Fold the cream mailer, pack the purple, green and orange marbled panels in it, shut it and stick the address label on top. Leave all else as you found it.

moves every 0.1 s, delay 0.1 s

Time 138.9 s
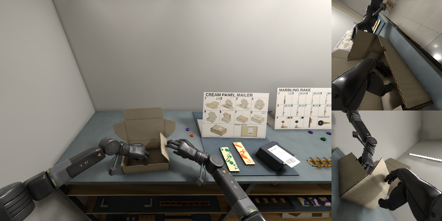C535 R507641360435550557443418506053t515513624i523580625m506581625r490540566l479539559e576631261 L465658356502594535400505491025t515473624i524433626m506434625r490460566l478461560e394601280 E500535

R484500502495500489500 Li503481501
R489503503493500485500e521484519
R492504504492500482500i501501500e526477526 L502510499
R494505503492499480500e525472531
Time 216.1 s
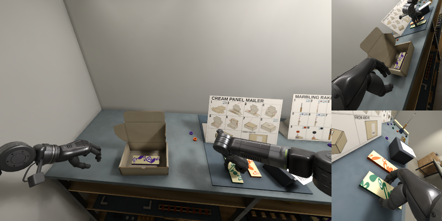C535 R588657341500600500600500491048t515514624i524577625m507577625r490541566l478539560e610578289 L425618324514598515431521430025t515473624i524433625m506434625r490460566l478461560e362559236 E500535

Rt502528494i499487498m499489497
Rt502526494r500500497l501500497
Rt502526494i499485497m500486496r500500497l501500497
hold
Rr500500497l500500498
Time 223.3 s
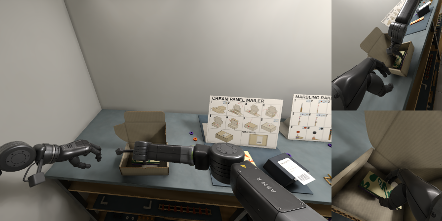C535 R473655354500600500500500600047t515515625i524577625m507577625r490542556l478541551e548590305 L426618324515598515431521430025t515473624i524433625m506434625r490460566l478461560e363560236 E500535

Rt500499500i500503500m500502500
Rt500498500i500503500m500503500
Rt500493500i500506500m500507500r500500502l500500502
Rt500494500m500505500r500498506l500499503
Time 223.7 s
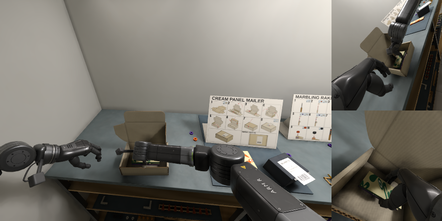C535 R473655354500600500500500600052t515513625i524580625m507580625r490542556l478541551e548591305 L426618324515598515431521430025t515473624i524433625m506434625r490460566l478461560e363560236 E500535

Rt500496500l501498506
Rt500499500r500499503l500499504
Rr500500502l500500503e500504498
Rr500500502l500500502
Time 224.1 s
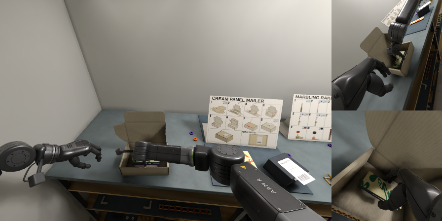C535 R473655354500600500500500600062t514508625i524585625m507585625r490540562l478539556e548591305 L426618324515598515431521430025t515473624i524433625m506434625r490460566l478461560e363560236 E500535

R501492498
R501479496t501501500r500500502l501500502
R501464492r500500502
R501455486l501500501
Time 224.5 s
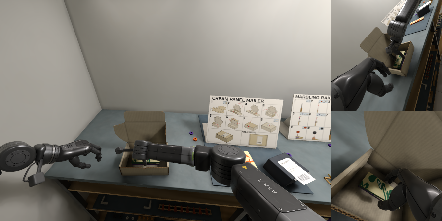C535 R473652354500600500500500600062t515508625i524585625m507585625r490540564l478539558e549591305 L426618324515598515431521430025t515473624i524433625m506434625r490460566l478461560e363560236 E500535

R503453476
R507461466500501500500
R519472464500505500500e518489504
R535484474500510500500e525493502
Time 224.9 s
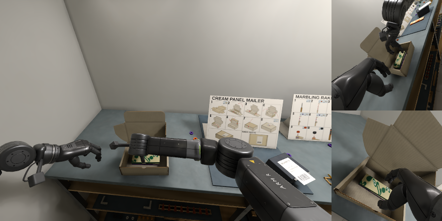C535 R474635346500600500500500600062t515508625i524585625m507585625r490540566l479539559e553585308 L426618324515598515431521430025t515473624i524433625m506434625r490460566l478461560e363560236 E500535

R549491485500515500500e533497500
R558496492499519500500e537503496
R561497496499520500500e538503494
R561497497499520500500e538502492
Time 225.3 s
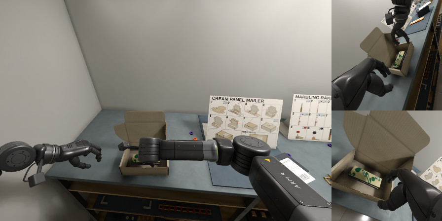C535 R490631338499600501518499598062t515508625i524585625m507585625r490540566l479539559e566584308 L426618324515598515431521430025t515473624i524433625m506434625r490460566l478461560e363560236 E500535

R562499498499520499500e539502490
R561499499499520499500e538502488
R561500501500521499500e538499487
R562500502500521500500e539487488
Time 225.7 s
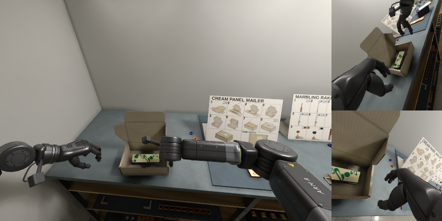C535 R513630338500600500543500590062t515508625i524585625m507585625r490540566l479539559e581585304 L426618324515598515431521431025t515473624i524433625m506434625r490460566l478461560e363560236 E500535

R562501503500521500500e539481488
R561500505499520500500e536484486
R561502505499520499500e534493482
R561501505500520499500e532496480
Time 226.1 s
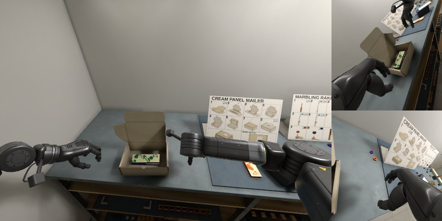C535 R537631339499600500566500575062t515508625i524585625m507585625r490540566l479539559e596580298 L425618324515598515431521430025t515473624i524433625m506434625r490460566l478461560e363560236 E500535

R561502505500520500500e530496479
R560501506500520500500e528495479
R561501506500520500500
R561502505500520500500
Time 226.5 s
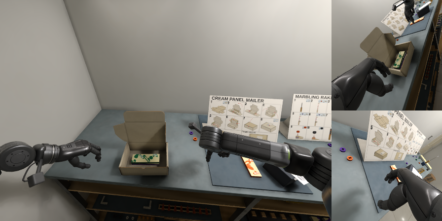C535 R560631341500600500584500554062t515508625i524585625m507585625r490540566l479539559e608578290 L425617324515598515431521430025t515473624i524433625m506434625r490460566l478461560e362559236 E500535

R561502505500520500500
R561502506500520499500
R560501506500520499500e515492485
R559502505500520500500
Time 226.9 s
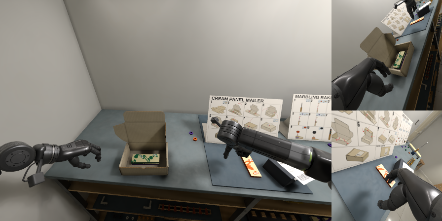C535 R584632344500600500596500529062t515508625i524585625m507585625r490540566l479539559e617577282 L425618324514598515431521430025t515473624i524433625m506434625r490460566l478461560e362559236 E500535

R560501506500520500500
R560501506500520500500
R548500504500516499500
R526500501
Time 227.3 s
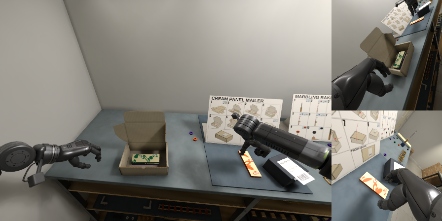C535 R607633346500600500600501503062t515508625i524585625m507585625r490540566l479539559e621575277 L425618324514598515431521430025t515473624i524433625m506434625r490460566l478461560e362559236 E500535

hold
R500499500501500500500
hold
hold
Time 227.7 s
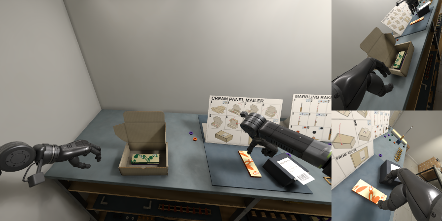C535 R614633346500600500600500495062t515508625i524585625m507585625r490540566l479539559e621575277 L425618324514598515431521430025t515473624i524433625m506434625r490460566l478461560e362559236 E500535

R500500499
hold
R500500499
R499500499
hold
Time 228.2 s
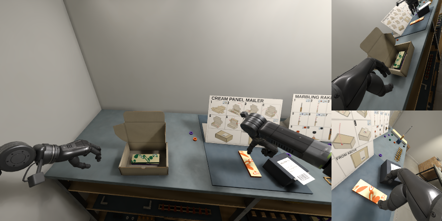C535 R614633346500600500600500495062t515508625i524585625m507585625r490540566l479539559e621575277 L425618324514598515431521430025t515473624i524433625m506434625r490460566l478461560e362559236 E500535

hold
hold
R500513506t500501500i500499500m500499500
R500527511500501500500t500505500i500497500m500497500
R500537510t500501500i500499500m500499500e488513511
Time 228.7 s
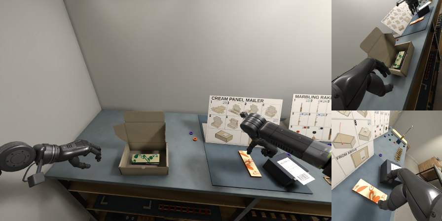C535 R613634347500600501600500495062t515508625i524585625m507585625r490540566l479539559e621575277 L425618324514598515431521431025t515473624i524433625m506434625r490460566l478461560e362559236 E500535

R501535505e491511507
R501532501
R501530499
R501525499
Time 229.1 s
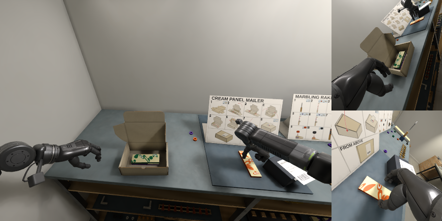C535 R614649350500600500600500494059t515510625i524584625m507584625r490540566l479539559e617581280 L425618324514598515431521430025t515473624i524433625m506434625r490460566l478461560e362559236 E500535

R502520499
R501511500
hold
hold
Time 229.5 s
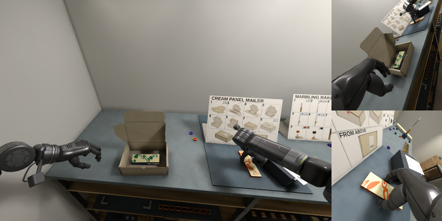C535 R614657350500600500600500494059t515510625i524584625m507584625r490540566l479539559e615584281 L425618324514598515431521430025t515473624i524433625m506434625r490460566l478461560e362559236 E500535

R500499499
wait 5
Rt500504500i500495500m500495500
hold
Rt500504500i500495500m500495500
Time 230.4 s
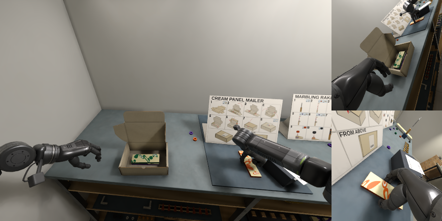C535 R614657350500600500600500494055t515511625i524581625m507581625r490540566l479539559e615584281 L425618324514598515431521430025t515473624i524433625m506434625r490460566l478461560e362559236 E500535

Rt500504500i500495500m500495500
Rt500504500i500495500m500495500
Rt500499500i500499500m499500500
Rt500509499i499497500m500496499r500500499l500500499
Rt501520497i499493499m500492498r500500497l500500497
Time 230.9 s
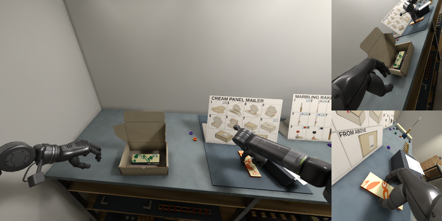C535 R614657350500600500600500494049t515513625i524577625m506577626r490540566l479539559e615584281 L425618324514598515431521430025t515473624i524433625m506434625r490460566l478461560e362559236 E500535

Rt502528494i499488498m500488496
Rt502525495r500500497l501500497
Rt502526494i499485497m499485496r500500497l501501498
Rl501501498
Rr500500497l500500498
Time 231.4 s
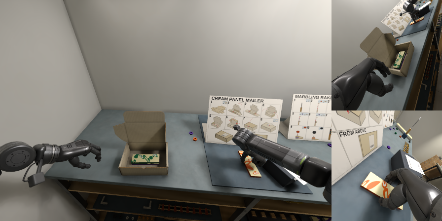C535 R614657350500600500600500494045t515516624i524576625m506576625r490540561l479540555e615584281 L425618324514598515431521430025t515473624i524433625m506434625r490460566l478461560e362559236 E500535

Rt501527494l500500498
Rm500487497r500501497l500500498
hold
R500492499t502527494r500501498l500501498
R500480499500499500500
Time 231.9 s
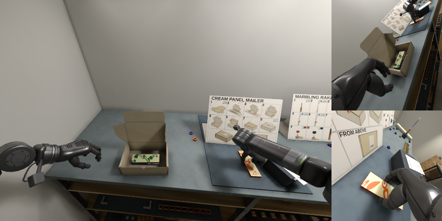C535 R614657350500600500600500494045t515516624i524576625m507576625r490541558l479540553e615584281 L425618324514598515431521430025t515473624i524433625m506434625r490460566l478461560e362559236 E500535

R499464498500497500500
R496452495500494500500m499486496r500502499l500501499
R489448493500490500500e515477491
R480452491500488500500e512478493
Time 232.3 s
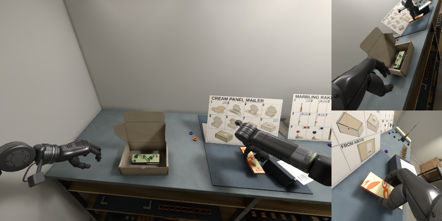C535 R613646349500600500600500498045t515516624i524576625m507576625r490542556l478541551e618580278 L425618324514598515431521430025t515473624i524433625m506434625r490460566l478461560e362559236 E500535

R468465491499485500500
R455480492499483500500
R444491493500481500500
R438497494500481500500
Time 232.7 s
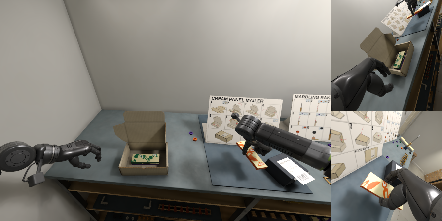C535 R602631346500600500598500517045t515516624i524576625m507576625r490543556l478542551e621574277 L425617324514598515431521431025t515473624i524433625m506434625r490460566l478461560e362559236 E500535

R436499493500481500500e484506518
R436500493499481500500e481505521
R438499493500481501500e479505521
R438499493500481501500e476506522
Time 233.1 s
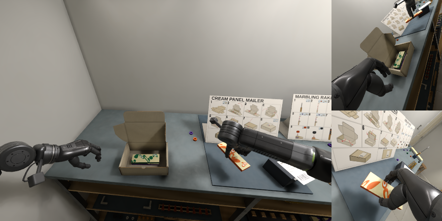C535 R577631343501600500591499542045t515516624i524576625m507576625r490543556l478542551e616576283 L425618324514598515431521430025t515473624i524433625m506434625r490460566l478461560e362559236 E500535

R438499493500481501500e473506523
R437500493500481500500e469507524
R438500493500481500500e468507523
R438499492500481500500e465505523
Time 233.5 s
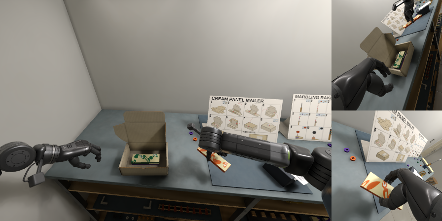C535 R553631341500600500577500564045t515516624i524576625m507576625r490543556l478542551e605579292 L425618324514598515431521430025t515473624i524433625m506434625r490460566l478461560e362560236 E500535

R439499493500481501500e464504521
R438499494500480501500e461503520
R439500496500480500500e460503518
R439500497500480500500e458501517
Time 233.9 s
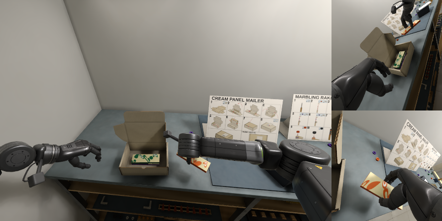C535 R528631338500600500558500582045t515516624i524576625m507576625r490543556l478542551e591581301 L425618324514598515431521430025t515473624i524433625m506434625r490460566l478461560e363559236 E500535

R439499498500481501500e457499515
R439499500500480501500
R438499501500480501500
R438500502500479500500
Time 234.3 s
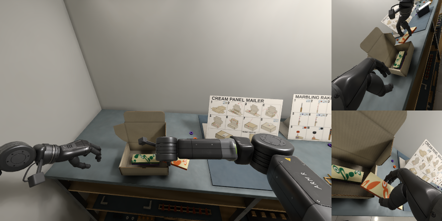C535 R504631338500600500534500594045t515516624i524576625m507576625r490543556l478542551e575581307 L426618324514598515431521430025t515473624i524433625m506434625r490460566l478461560e363560236 E500535

R440501505500480500500e456496506
R445501509500481501500e460494504
R456504520500485501500
R474507536501492501500t503527494
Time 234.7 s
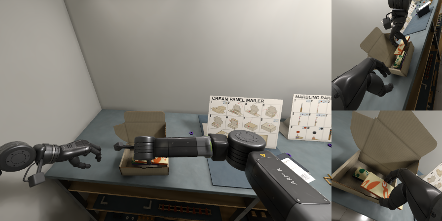C535 R480632340501600499507500600045t515516624i524576625m507576625r490543556l478542550e558579310 L426618324514598515431521430025t515473624i524433625m506434625r490460566l478461560e363560236 E500535

R490508539501497501500
R499504524
hold
hold
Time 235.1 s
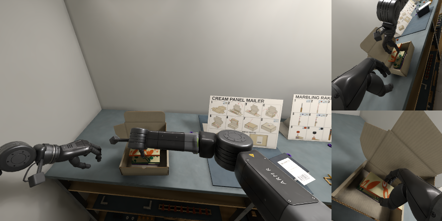C535 R473635352500600499499501600045t516516625i524576625m507576625r490543556l478542550e551580309 L426618324514598515431521430025t515473624i524433625m506434625r490460566l478461560e363560236 E500535

hold
hold
hold
R501514502 L503494511497496494500i500501500m500501500
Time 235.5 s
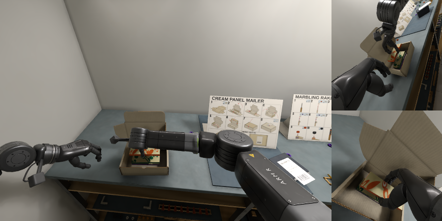C535 R473635352500600500500500600045t516516625i524576625m507576625r490543556l478542550e551580309 L426618324515598515431521431025t515473624i524433625m506434625r490460566l478461560e363560236 E500535

R501528504e494511496 L505489522494493487500t500490498i500505499m500505498r500500499l500500499
R501535504e493515495 L506486530492491483500t500498500i500502500m500502500r500499500l501500500
R501529505e494518493 L506487530492491482500t500493498i500504499m500504499r500500499
R501524502e495523491 L506487529492490482500t502483494i499509497m499509497r500500498l500499498
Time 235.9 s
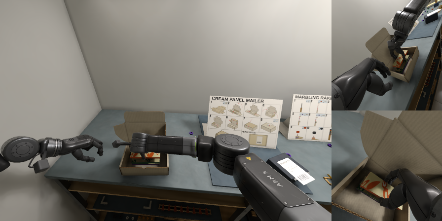C535 R473643354500600500500500600045t516516625i524576625m506576625r490543556l478542550e550583308 L427615331527596510440525424016t515468624i524437625m506437624r490460565l479461559e364568240 E500535

R501517500 L506486528492490483500t500498500i500502500m500501500r500501500l500500499
R501512498 L506486528493490483500t499507502i500497501m500496501r500500501l500500501
R501509499 L506487528493490483500i501494502l500500501
R501505499 L506488528492490483500m500497501l500500501e507508520
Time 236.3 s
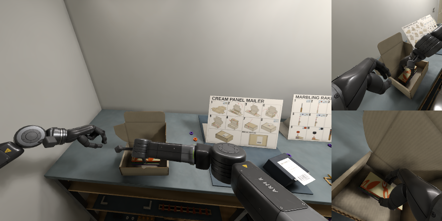C535 R473652354500600500500500600045t516516625i524576625m506576625r490543556l478542550e549590305 L430610342548587505457528414010t516464623i523439625m506439624r490460565l479461559e368579248 E500535

L507487528492491483500t500502501e503491521
L506487529493490483500e501480521
L505487529493490483500e502479521
L505488528492490483500e503482519
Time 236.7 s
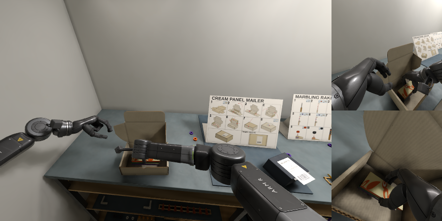C535 R473652355500600500500500600045t516515625i524576625m506576625r490543556l478542550e548590305 L433604354567574503475527407019t515470624i524436625m506436625r490460566l478461560e370578257 E500535

L505488528492490483500e505487520
L506488528492490482500e506490518
L507489527493490483500e507491519
L512490523494491485500e507492517
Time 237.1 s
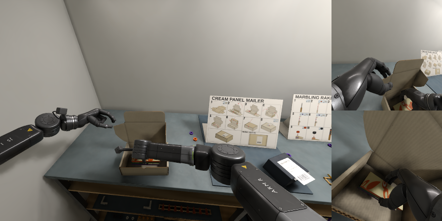C535 R473652355500600500500500600045t516515625i524576625m506576625r490543556l478542550e548590305 L435599365582557505493520402019t515470625i524436625m506436625r490460566l478461560e371572265 E500535

L517491519495493488500e507493515
L525493512496495492500e507493515
L530496507498497496500e507490515
L536497502
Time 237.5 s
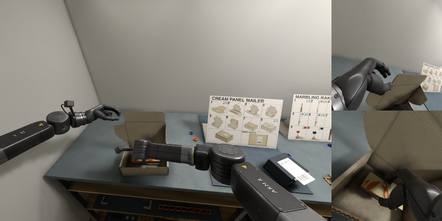C535 R473652354500600500500500600045t516515625i524576625m506576625r490543556l478542550e548590305 L441596373590543510505512401019t515470625i524436625m506436625r490460566l478461560e374569272 E500535

L536498500
L525499499500500500500
hold
hold
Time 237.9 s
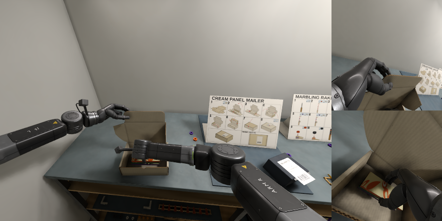C535 R472652354500600500500500600045t516515625i524576625m506576625r490543556l478542550e548590305 L454595374590542511506512401019t515470625i524436625m506436625r490460566l478461560e377566276 E500535

hold
hold
Lt500496500i500503500m500503500
Lt500494500i500505500m500505500
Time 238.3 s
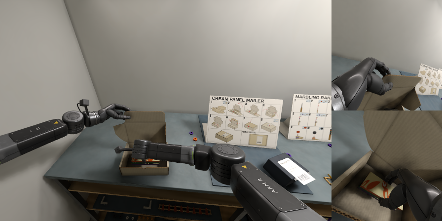C535 R472652354500600500500500600045t516515625i524576625m506576625r490543556l478542550e548590305 L454595374590541511506512401019t515470625i524436625m506436625r490460566l478461560e377566277 E500535

Lt500494500i500505500m500505500
Lt500495500i500505500m500505500
Lt500495500i500505500m500505500
Lt500495500i500506500m500505500
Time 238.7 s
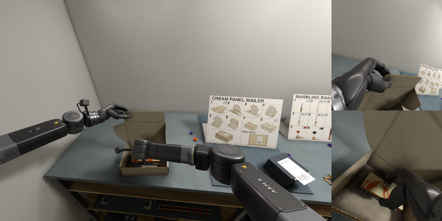C535 R472652354500600500500500600045t516515625i524576625m506576625r490543556l478542550e548590305 L454595374590541511506512401006t515463625i524442626m506442625r490460566l478461560e377566277 E500535

Lt500494500i500506500m500505500
Lt500497499i499502499m500501499
Lt502482493i497508496m499506496r500500499l500500499
Rt501527494i498487498 Lt504468483i496515492m499512492r500500497l501500497
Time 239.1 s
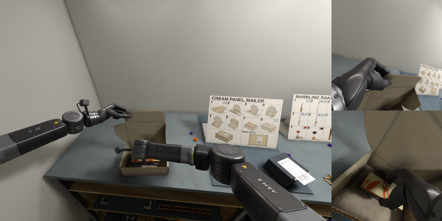C535 R472652354500600500500500600045t516515625i524576625m506576625r490543556l478542550e548590305 L454595374590541511506512401000t515461625i524445626m506446625r490460566l478461560e377566276 E500535

Lt506460476i495521490m499517490
L501498499i495521489r500500497l501499497e500495501
Lt505463478r500500497l501500497e500494501
Ll500500498
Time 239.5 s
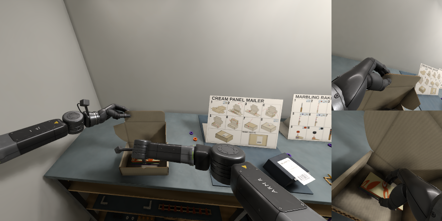C535 R472652354500600500500500600045t515515624i523576625m506576625r490543556l478542550e548590305 L454596374590541511506511401000t515458624i524445625m505447624r490460562l479460556e377566277 E500535

L501498499501500500500r500500497l500500498
L501499496508500500500
L502500492515500500500r500499497l500499498
L502500489519500500500
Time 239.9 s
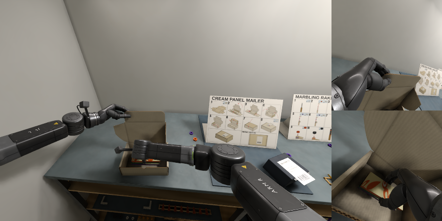C535 R472652354500600500500500600045t515515624i523576625m506576625r490543556l478542550e548590305 L454596373590541513506518402000t515458624i524445625m505448624r490460559l479460554e377567276 E500535

L502501489520500500500
L502501489521500500500t505463478i495522489r499499498l500499498
L502502490521500500500
L502503491520501500500
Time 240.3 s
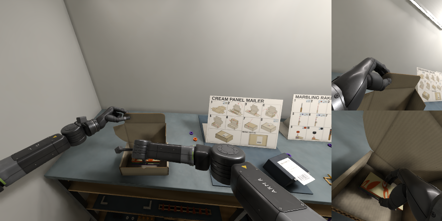C535 R472652355500600500500500600045t515515624i523576625m506576625r490543556l478542550e548590305 L454596370590536524507543410000t516458624i524444626m505448624r490459557l478459552e377584269 E500535

L502504491520500500500t503463478i494524488m500514492r500498499
L502505492521500500500e519541487
L502506492521500500500e521538489
L502508492521501500500e524536491
